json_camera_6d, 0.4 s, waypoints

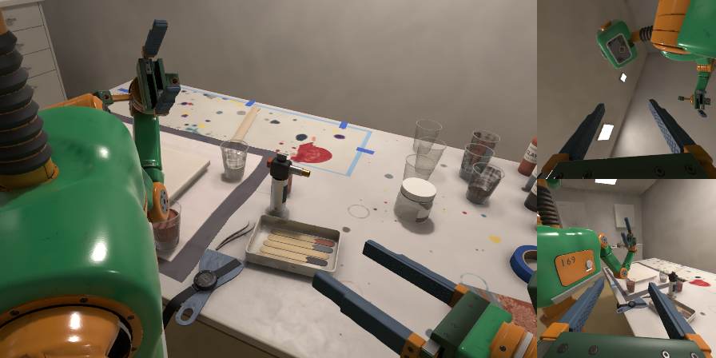R 87 91 388, -69 -38 61, 71 -21 67, 80. L -143 -167 519, 43 -10 -90, 19 98 -2, 80. Camera 1355, 5 -82 -57
{"right": {"position": [0.087, 0.091, 0.388], "rotation": [0.123, -0.899, -0.419, 0.711, -0.214, 0.669], "gripper": 0.080}, "left": {"position": [-0.143, -0.167, 0.519], "rotation": [-0.885, 0.159, -0.438, 0.185, 0.983, -0.018], "gripper": 0.080}}

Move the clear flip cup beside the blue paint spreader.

{"right": {"position": [0.087, 0.091, 0.389], "rotation": [0.123, -0.899, -0.420, 0.712, -0.215, 0.669], "gripper": 0.080}, "left": {"position": [-0.119, -0.116, 0.610], "rotation": [-0.490, -0.300, -0.819, -0.208, 0.952, -0.224], "gripper": 0.080}}
